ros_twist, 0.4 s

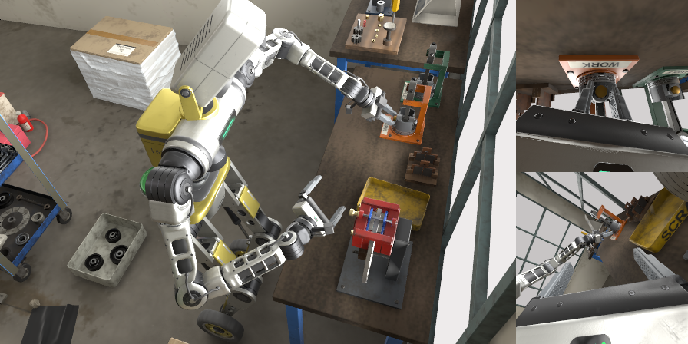R 384 31 928, 27 96 -6, 66 -23 -72, 110. L 501 499 832, 71 18 -68, 1 96 27, 30. Base. Camera 550 -742 1989, -29 58 -76, 94 34 -10

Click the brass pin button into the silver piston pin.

right_twist: {linear: {x: 0.000, y: 0.000, z: 0.000}, angular: {x: 0.00, y: 0.00, z: 0.00}}
right_gripper: {position: 0.110}
left_twist: {linear: {x: -0.023, y: 0.000, z: -0.002}, angular: {x: 0.01, y: 0.02, z: 0.00}}
left_gripper: {position: 0.030}
cmd_vel: {linear: {x: 0.000, y: 0.000}, angular: {z: 0.000}}
